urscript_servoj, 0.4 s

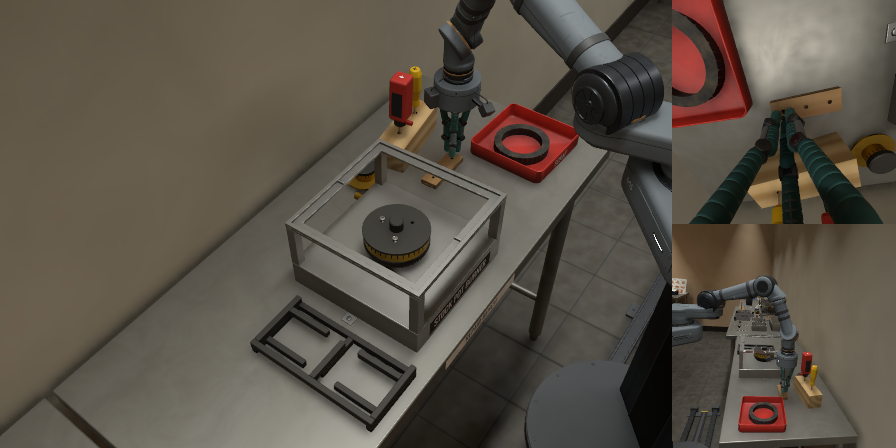R joints 29 35 62 93 -7 28 -60, 377 -435 46, 0 -1 -100, 18 98 -1, 10. Torso joints 860. Base. Camera 609 791 1087, 3 -69 -72, -100 3 -7
servoj([0.5010, 0.6067, 1.0902, 1.6230, -0.1263, 0.4881, -1.0523])
rq_move(236)
set_torso([0.860])
set_base([0.000, 0.000, 0.0000])

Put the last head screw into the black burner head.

servoj([0.4850, 0.6228, 0.9301, 1.7224, -0.1445, 0.5573, -1.0705])
rq_move(255)
set_base([0.000, 0.000, 0.0001])
